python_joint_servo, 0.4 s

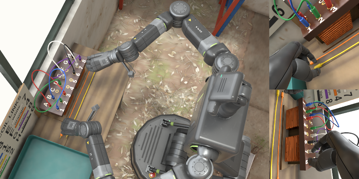R joints 84 42 -86 106 38 -50 16, 590 -109 175, 53 -19 -82, 56 81 17, 7, tips 15 31 124, 16 62 125, 6 43 74, -10 40 66, -21 39 59. L joints 76 42 -85 95 44 -64 62, 578 179 66, 0 0 -100, -100 1 0, 6, tips 15 -32 124, 15 -62 125, 7 -44 74, -10 -40 66, -22 -39 60. Torso joints 256. Base. Camera 341 439 1509, 1 -35 -94, -94 -32 10
right.servo_j([1.468, 0.734, -1.494, 1.850, 0.666, -0.872, 0.284])
right.gripper.move(0.007)
right.move_thumb(0.015, 0.031, 0.124)
right.move_index(0.016, 0.062, 0.125)
right.move_middle(0.006, 0.043, 0.074)
right.move_ring(-0.010, 0.040, 0.066)
right.move_little(-0.021, 0.039, 0.059)
left.servo_j([1.335, 0.725, -1.483, 1.655, 0.773, -1.111, 1.080])
left.gripper.move(0.006)
left.move_thumb(0.015, -0.032, 0.124)
left.move_index(0.015, -0.062, 0.125)
left.move_middle(0.007, -0.044, 0.074)
left.move_ring(-0.010, -0.040, 0.066)
left.move_little(-0.022, -0.039, 0.060)
torso.move(0.256)
base.move(0.000, 0.000, 0.000)

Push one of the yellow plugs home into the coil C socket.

right.servo_j([1.397, 0.746, -1.429, 1.849, 0.646, -1.014, 0.532])
right.move_index(0.015, 0.063, 0.125)
right.move_little(-0.021, 0.039, 0.058)
left.servo_j([1.313, 0.698, -1.487, 1.597, 0.753, -1.085, 1.079])
left.move_thumb(0.015, -0.031, 0.125)
left.move_middle(0.007, -0.043, 0.074)
left.move_ring(-0.010, -0.041, 0.065)
left.move_little(-0.021, -0.039, 0.059)
